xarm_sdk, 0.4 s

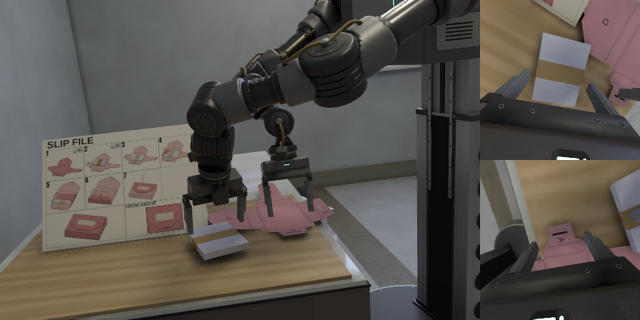R 422 69 73, 4 27 -96, 99 -15 0, 88. L 608 81 83, 3 -31 -95, -99 -10 0, 110. Base. Camera 755 966 432, -23 -94 -23, -96 26 -10
right.set_servo_cartesian([421.7, 69.4, 73.2, 180.0, -16.0, 81.5])
right.set_gripper_position(680)
left.set_servo_cartesian([607.9, 81.3, 83.2, 179.9, -17.9, -84.0])
left.set_gripper_position(850)
base.move(0.0, 0.0, 0.0)

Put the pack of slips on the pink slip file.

right.set_servo_cartesian([422.7, 77.0, 48.4, 179.9, -15.9, 81.5])
left.set_servo_cartesian([608.5, 76.5, 64.1, 179.9, -18.0, -84.0])
